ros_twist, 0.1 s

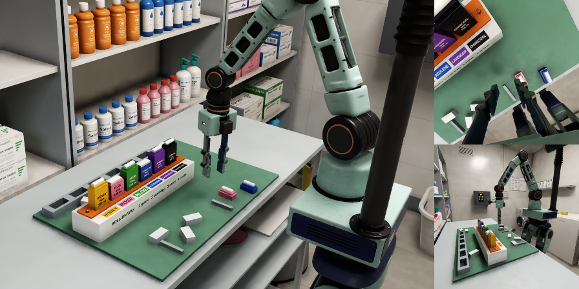R 416 -25 117, 1 0 -100, -36 -93 -1, 41. Base. Camera -249 1133 847, 44 -78 -44, -85 -52 6

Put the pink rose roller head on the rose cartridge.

twist: {linear: {x: -0.080, y: -0.083, z: -0.077}, angular: {x: 0.02, y: -0.01, z: 0.66}}
gripper: {position: 0.041}
cmd_vel: {linear: {x: 0.000, y: 0.000}, angular: {z: 0.00}}
